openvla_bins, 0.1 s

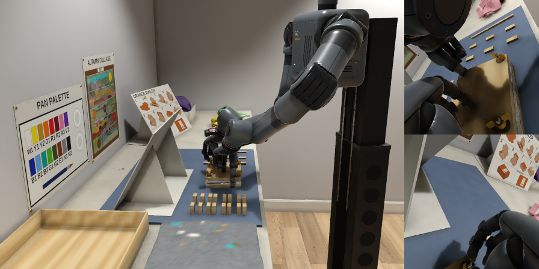R 39 110 1537, 1 97 26, -44 -23 87, 0, tips 13 35 107, 25 60 110, 6 44 75, -13 41 67. L 88 142 1392, 0 95 30, 41 28 -87, 49, tips 16 -2 123, 28 -91 125, 6 -44 75, -13 -41 66. Base. Camera 557, -2 -97 -26

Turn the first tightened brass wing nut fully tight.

128 128 128 128 135 129 7 130 128 128 128 128 128 128 128 128 128 128 128 128 128 128 128 128 128 90 128 128 128 128 128 128 128 128 128 128 128 128 128 128 128
